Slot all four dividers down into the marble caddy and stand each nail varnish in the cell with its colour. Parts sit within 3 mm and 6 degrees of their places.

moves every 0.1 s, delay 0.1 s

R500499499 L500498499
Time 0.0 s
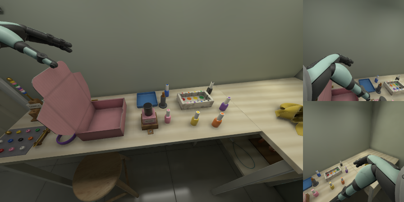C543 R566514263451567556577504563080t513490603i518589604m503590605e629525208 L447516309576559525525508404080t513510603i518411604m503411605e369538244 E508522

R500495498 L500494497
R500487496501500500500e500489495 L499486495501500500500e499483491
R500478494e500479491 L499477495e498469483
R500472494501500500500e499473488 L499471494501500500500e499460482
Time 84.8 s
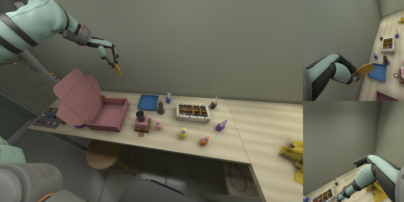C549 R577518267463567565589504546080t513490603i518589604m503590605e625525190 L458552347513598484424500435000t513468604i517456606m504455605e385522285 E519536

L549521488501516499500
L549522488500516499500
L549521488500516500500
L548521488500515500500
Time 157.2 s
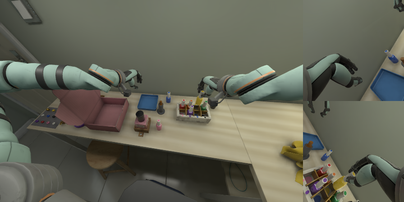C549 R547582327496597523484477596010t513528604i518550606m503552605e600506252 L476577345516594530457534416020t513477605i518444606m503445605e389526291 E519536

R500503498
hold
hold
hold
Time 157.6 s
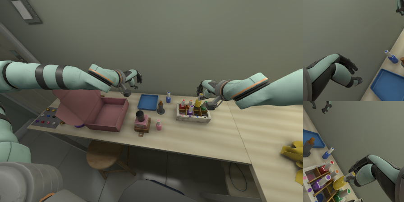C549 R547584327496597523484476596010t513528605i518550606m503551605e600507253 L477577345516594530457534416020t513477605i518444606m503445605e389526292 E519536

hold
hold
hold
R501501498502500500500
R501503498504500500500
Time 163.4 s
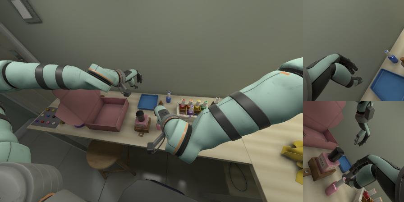C549 R500591305491594532474467591020t513523605i518556606m503556605e570514273 L477577345516594530457534416020t513477605i518444606m503445605e390526292 E519536

R500511499499500501500
R500514498e497512505
R500514498500500500500
R500511498
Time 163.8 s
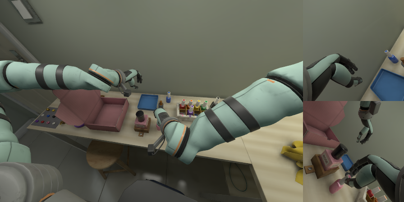C549 R499598305491595531474467591020t513523605i518556606m503556605e569519276 L477577345516594530457534416020t513477605i518444606m503445605e390526292 E519536

R501507499
hold
hold
hold
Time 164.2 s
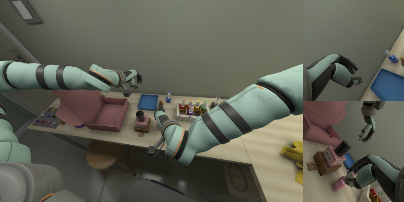C549 R500600306491594531474467591020t513523605i518556606m503556605e569521277 L477577345516594530457534416020t513477605i518444606m503445605e390526292 E519536

hold
Rt500504500i500495500m500497500
Rt500506500i500493500m500494500
Ri500493500
Rt500505500i500493500m500494500
Rt500500499i499498499m500494500
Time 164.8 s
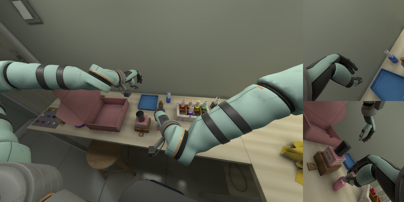C549 R500600306491594531474467591011t513527605i518550607m503551606e569521276 L477577345516594530457534416020t513477605i518444606m503445605e390526292 E519536

Rt500505498i499495498m500499499
R500498499t500506498
R500490499
R501480499i500497499
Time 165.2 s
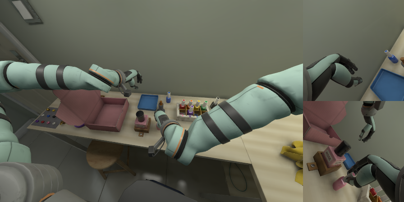C549 R499598306491595531474467591010t512527604i518549606m503550605e569520276 L477577345516594530457534416020t513477605i518444606m503445605e390526292 E519536

R505472501500502500500e506476489
R511468504499504500500
R522468510498508500500
R533469516498513499500
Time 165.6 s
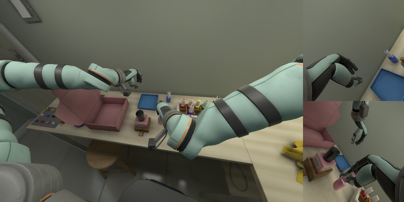C549 R505585308493595530480469593010t512527604i518549606m503551605e574508269 L477577345516594530457534416020t513477605i518444606m503445605e390526291 E519536

R540473519497515499500
R541477520497516500500e517483482
R537485519498515500500
R532494516498513499500
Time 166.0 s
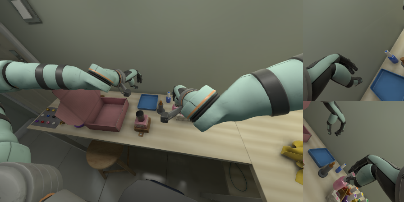C549 R522577318500596527502473596010t512527604i518549606m503551605e582502262 L477577345516594530457534416020t513477605i518444606m503445605e390526292 E519536

R524508512498509499500
R515517507499505500500
R507517502500503500500
R502511500
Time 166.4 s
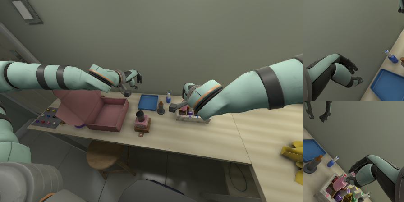C549 R529583321502597525511475596010t512527604i518549606m503551605e584505264 L477578345516594530457534416020t513477605i518444606m503445605e390526292 E519536

R500505498
hold
hold
hold
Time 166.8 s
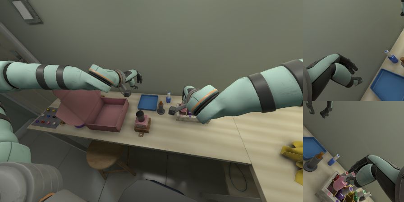C549 R529585321503597525511475596010t512527604i518549606m503551605e583507265 L477578345516594530457534416020t513477605i518444606m503445605e390526292 E519536

hold
Rt502505499m500498499
hold
hold
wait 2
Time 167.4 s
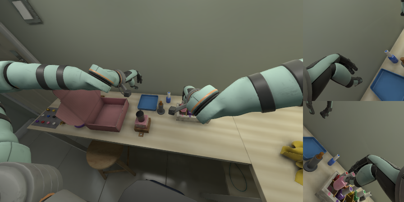C549 R529585321503597525511475596010t513527605i518549606m503550605e583507265 L477578345516594530457534416020t513477605i518444606m503445605e390526292 E519536

hold
hold
R501498499
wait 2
R501503499
R502508500500499501500
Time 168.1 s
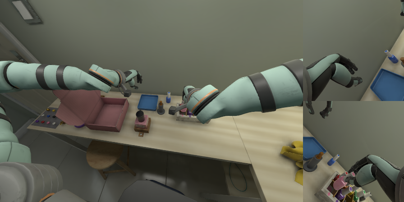C549 R529585322503597525511475596010t513527605i518549606m503550605e583507265 L477578345516594530457534416020t513477605i518444606m503445605e390526292 E519536

R501510500
R501511499
R501513499
R500515498
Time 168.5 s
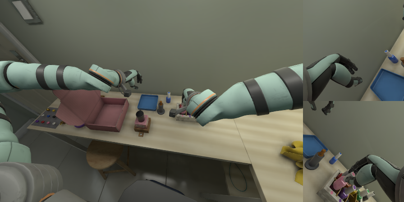C549 R529589322502597525511475596010t513527605i518549606m503550605e584510266 L477578345516594530457534416020t513477605i518444606m503445605e390526292 E519536

R500513498t500505499m501500500e495510507
R501510499
hold
hold
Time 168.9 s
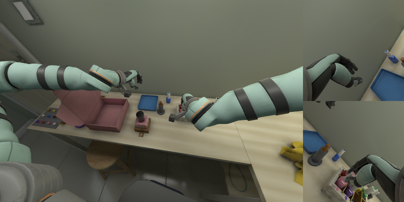C549 R530597322502597525511475596010t513528605i518549606m504551605e583515269 L477578346516594530457534416020t513477605i518444606m503445605e390526292 E519536

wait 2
Rt500502500i500498500
Rt501500500i500499500m500499500
Rt500499500i500501500m500501500
Rt500498500i500502500m500502500
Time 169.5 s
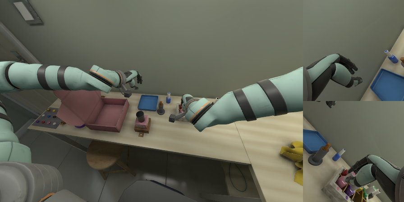C549 R530596322502597525511475596011t513527605i518550606m504551605e583515269 L477578346516594530457534416020t513477605i518444606m503445605e390526292 E519536

Rt500498500i500503500m500503500
Rt500497500i500503500m500503500
R500499498t500497500i500504500m500504500
hold
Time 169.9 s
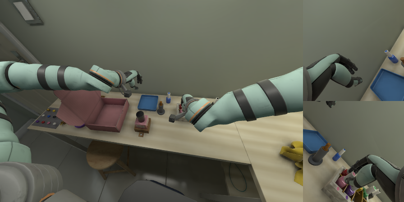C549 R530597322502597525511475596018t513524605i518553606m504555605e583515269 L477578346516594530457534416020t513477605i518444606m503445605e390526292 E519536

hold
hold
hold
hold
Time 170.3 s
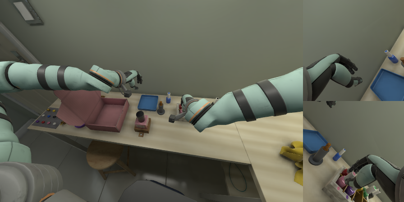C549 R530597322502597525511475596021t513523605i518555606m504556605e583515269 L477578346516594530457534416020t513477605i518444606m503445605e390526292 E519536

hold
hold
R501489499
R501479500
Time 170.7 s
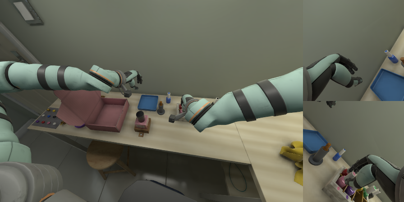C549 R530596322502597525511475596021t513523605i518555606m504556605e583515269 L477578346516594530457534416020t513477605i518444606m503445605e390526292 E519536

R499473501500499500500i500501500
R496472506501497500500i500501499m500499500
R491480518503492500500
R485491531504488500500
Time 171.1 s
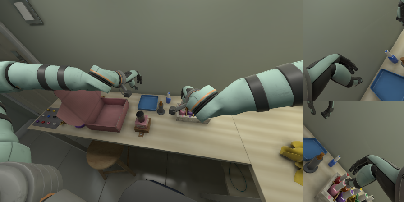C549 R527585327500596527505473596021t513523605i518556605m504556605e584510266 L477578346516594530457534417020t513477605i518444606m503445605e390526292 E519536

R482504538505485500500e494521514
R481512539505484500500i499500500e492526517
R484514534505486500500e493528515
R487512526505488501500e494527513
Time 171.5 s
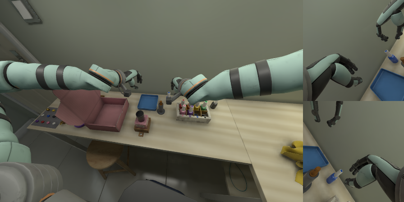C549 R519588343495595532484468593021t513522605i518556605m504556605e581518272 L477578345516594530457534416020t513477605i518444606m503445605e390526291 E519536

R491509517504491501500e495519509
R494507510502495501500e496516507
R498503505e499511504
R500500501501499500500e498504502
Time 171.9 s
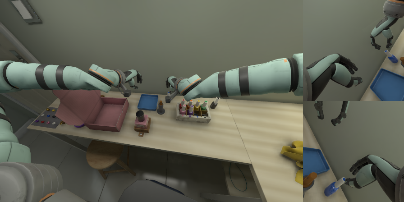C549 R516592349491594534476465590021t513522605i517556605m504556605e579524274 L477577345516594530457534416020t513477605i518444606m503445605e390526292 E519536

hold
hold
hold
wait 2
R500504497
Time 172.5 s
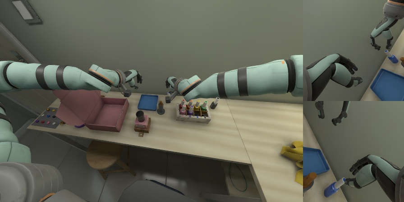C549 R516592349491593535475464590021t513522605i517556605m504556605e579524274 L477578345516594530457534416020t513477605i518444606m503445605e390526292 E519536

R499510496
R499514497500500501500
R500514498
R501511499
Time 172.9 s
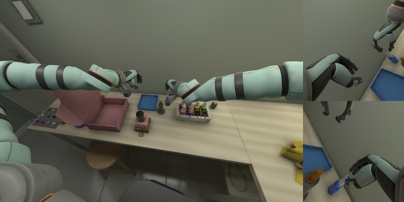C549 R515597348490593534476464590021t513522605i517556605m504556605e580530276 L477578345516594530457534416020t513477605i518444606m503445605e390526292 E519536

R501506499
R500502498
R500500498
hold
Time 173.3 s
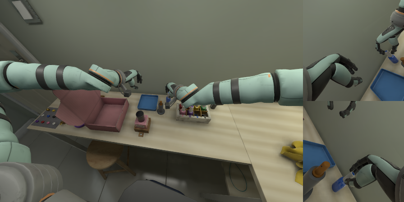C549 R515600348490593535476464590021t513522605i517556605m504556605e580532276 L477577345516594530457534416020t513477605i518444606m503445605e390526292 E519536

hold
Rt500504499i500498500m500497500
Rt500507499i500496500m500495500
Rt500506500i500496500m500495500
Rt500504500i500496500m500495500
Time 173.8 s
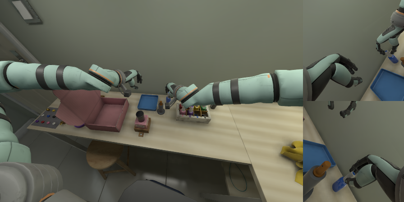C549 R515600348490593535476464590014t513527604i517554605m504552605e580532276 L477578345516594530457534416020t513477605i518444606m503445605e390526292 E519536

Rt500498500i500496500m499500500
Rt500501499i500499500m500499499
Rt500506499i500499500m500498499
Ri500499499
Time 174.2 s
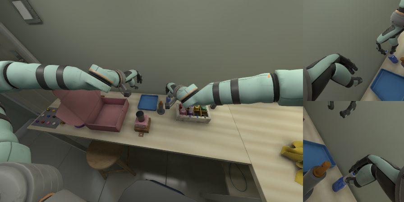C549 R515600348490593535476464590012t513526604i517551605m503551605e580532276 L477578345516594530457534416020t513477605i518444606m503445605e390526292 E519536

R501497499
R501489499t500504499i500498499m500497499
R501480498
R503470495500501500500e500477494
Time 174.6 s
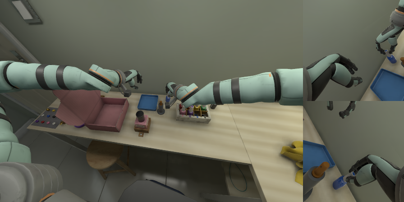C549 R515598348490593535476464590010t513528605i518552605m503551606e580529275 L477578345516594530457534416020t513477605i518444606m503445605e390526292 E519536

R507463492500502500500e501468490
R513459486499503500500e506464485
R518458481498505500500e510463479 Le501502502
R523459477498507499500
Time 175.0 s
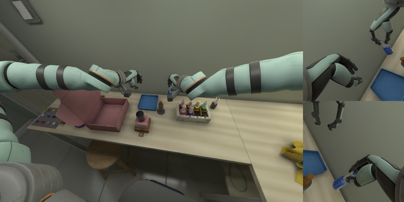C549 R520582345491594534479465591010t513528605i518552605m503551605e584513268 L477578346516594530457535417020t513477605i518444606m503445605e390527292 E519536

R525465475498507499500
R529473472498508499500
R533486467497509499500e519481473
R535495466496510500500e520487474
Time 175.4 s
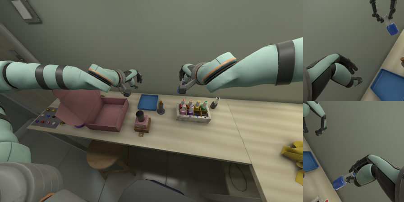C549 R531569333496595532489467594010t513528605i518551605m503551605e592501256 L477577345516594530457534416020t513477605i518444606m503445605e390526292 E519536

R533502468496510500500e519494478
R526515474497508499500e515503489
R519524481498505499500e511511499
R511528489499503500500e507515507
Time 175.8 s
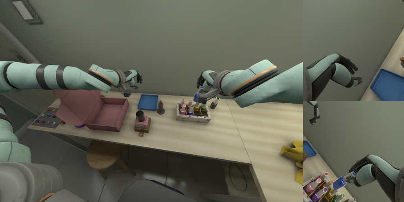C549 R544573321500596529501471596010t513528605i518551605m503551605e599502250 L477577345516594530457534416020t513477605i518444606m503445605e390526292 E519536

R505527495
R502520497499501500500
R501512498
R500505498
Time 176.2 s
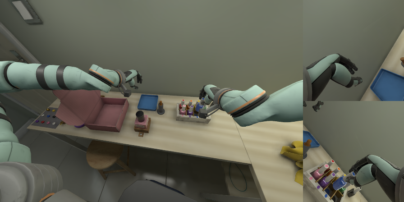C549 R546584319501596527504473596010t513528605i518551605m503551605e600508253 L477578345516594530457534416020t513477605i518444606m503445605e389526292 E519536

hold
hold
hold
hold
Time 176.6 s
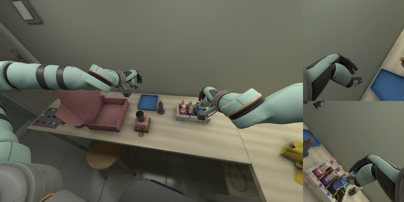C549 R546585319501596527504473596010t513528605i518551605m503551605e600508254 L477578345516594530457534416020t513477605i518444606m503445605e390526292 E519536

hold
hold
R500500499500500498500
R499502499499500497500
R499504499499500497500
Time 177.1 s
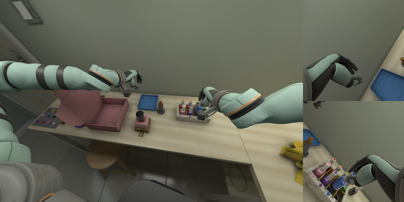C549 R546585319503596527503473596010t513528605i518551605m503551605e599508255 L477578345516594530457534416020t513477605i518444606m503445605e389526292 E519536

R500505499
R500508499500500499500
R500510499
R501513499
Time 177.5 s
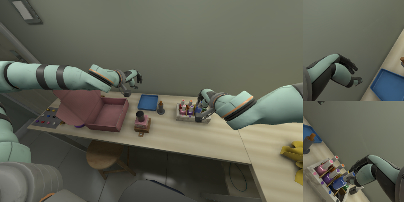C549 R546588319505596526503474596010t513528605i518551605m503551605e598509257 L477578345516594530457534416020t513477605i518444606m503445605e390526292 E519536

R501515499
R500513499
R500509499e499506505
hold
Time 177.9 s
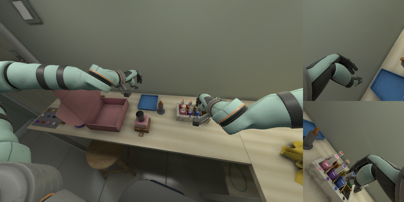C549 R546595319505596526502474596010t513528605i518551605m503551605e598515260 L477577345516594530457534416020t513477605i518444606m503445605e389526292 E519536

R500500498
hold
hold
hold
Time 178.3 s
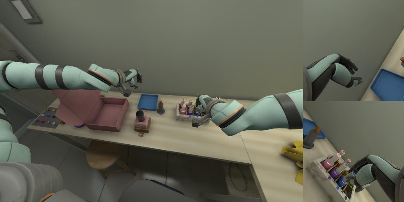C549 R546596319505596526502474596010t513528605i518551605m503551605e597514260 L477577345516594530457534416020t513477605i518444606m503445605e389526292 E519536

Rt500502500i500499500m500499500
Rt500499500i500499500m500499500
Ri500501500m500501500
Rt500498500i500502500m500502500
Rt500498500i500503500m500503500
Rt500497500i500503500m500503500
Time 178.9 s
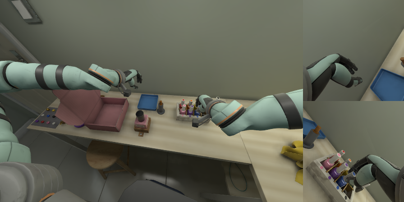C549 R546596319505596526502474596014t513526605i518553605m503553606e597514260 L477577345516594530457534416020t513477605i518444606m503445605e389526292 E519536

Rt500497500m500503500
Ri500501500
Ri500499500
Ri500499500
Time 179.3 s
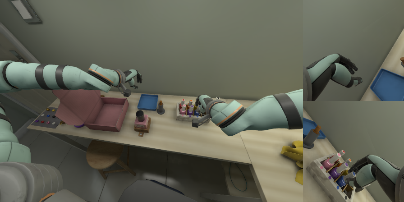C549 R546596319505596526502474596019t513523605i518555605m503556606e597514260 L476577345516594530457534416020t513477605i518444606m503445605e389526292 E519536

hold
hold
hold
hold
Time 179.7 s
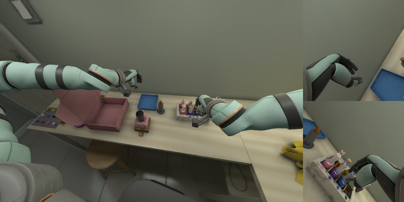C549 R546596319505596526502474596019t513523605i518554605m503556606e597514260 L476577345516594530457534416020t513477605i518444606m503445605e389526292 E519536

R501497499
R501490499
R500482499
R501476499t500499500i500501500
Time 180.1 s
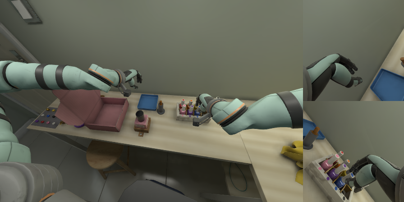C549 R546592319505596526502474596019t513523605i518554605m503556606e598512258 L476577345516594530457534416020t513477605i518444606m503445605e389526291 E519536

R504474501
R513479505501501500500e504489488
R524486511502503501500
R534493517503504501500
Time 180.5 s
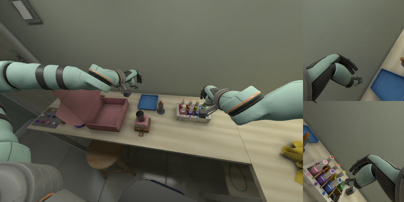C549 R552584322505596528505472596020t512522605i518555605m503556606e601507253 L477578345516594530457534416020t513477605i518444606m503445605e390526292 E519536

R540500519504504501500
R539507518504504501500
R534512516503504501500
R527513513503503501500e507516502
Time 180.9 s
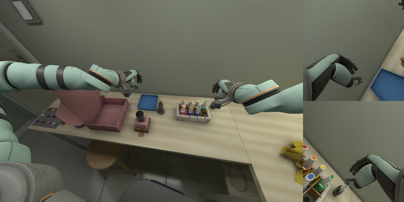C549 R566586330505595531510468594020t512522605i518555605m503556606e607512249 L477578345516594530457534416020t513477605i518444606m503445605e389526292 E519536

R521512510503503501500
R514509507
R509505504501501500500
R504501501
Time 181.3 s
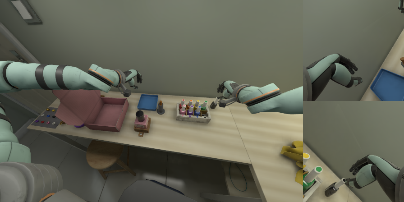C549 R575591335505594534514466593020t512522605i518555605m503556606e610518249 L476577345516594530457534416020t513477605i518444606m503445605e389526292 E519536

hold
hold
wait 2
R499499499
hold
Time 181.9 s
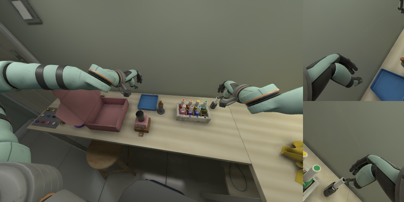C549 R575591335505594534514466593020t512522605i518555605m503556606e610518250 L476577345516594530457534416020t513477605i518444606m503445605e389526292 E519536

hold
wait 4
R499505498
R498511497
R498514497
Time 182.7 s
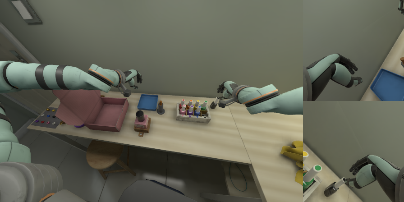C549 R574593335505594534514466593020t512522605i518555605m503556606e610519250 L477577345516594530457534416020t513477605i518444606m503445605e389526292 E519536

R499514498
R500511499
R500507499
hold
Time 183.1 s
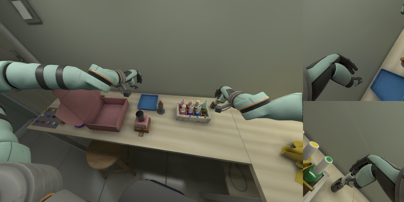C549 R574599334505594534514466593020t512522605i518555605m503556606e610525252 L476577345516594530457534416020t513477605i518444606m503445605e389526292 E519536

hold
hold
hold
R501499499
hold
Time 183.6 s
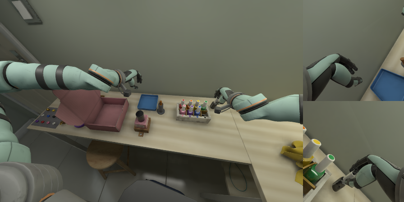C549 R574600334505594534514466593020t512522605i518555605m503556606e611525252 L476577345516594530457534416020t513477605i518444606m503445605e389526292 E519536

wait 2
R500498499t500507499i500496500m500494499
hold
Rt500506500i500496500m500494500
Rt500502500i500495500m500495500
